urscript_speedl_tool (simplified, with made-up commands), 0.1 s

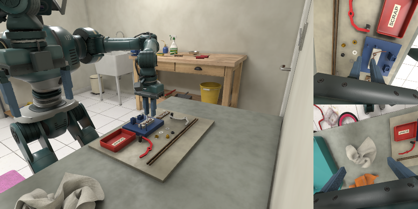R -262 148 409, 0 100 0, 56 0 83, 110. L -37 312 700, 0 100 1, -82 0 57, 22. Base. Camera 413, -1 37 93, 100 3 0

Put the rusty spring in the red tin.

right: speedl(in_tool([0.000, 0.000, 0.000, 0.00, 0.00, 0.00]), a=5)
right: rq_move(0)
left: speedl(in_tool([-0.047, 0.087, 0.007, 0.00, 0.00, 0.00]), a=5)
left: rq_move(203)
set_base([0.000, 0.000, 0.00])
